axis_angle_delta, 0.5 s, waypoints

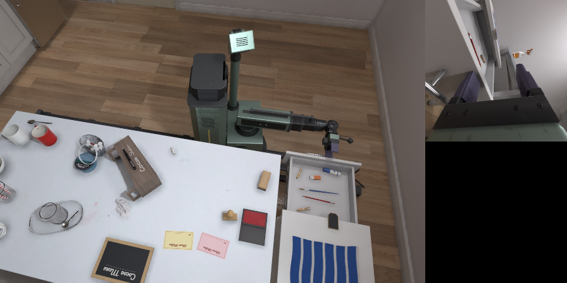R 511 -244 113, -16 -99 0, 0 0 100, 72. Base. Camera -90 -958 1426, -5 51 -86, 100 5 -3

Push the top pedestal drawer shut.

position: -1.3 -8.0 0.0; rotation: -0.87 0.42 0.28 0.2
base: 0.0 0.0 0.0
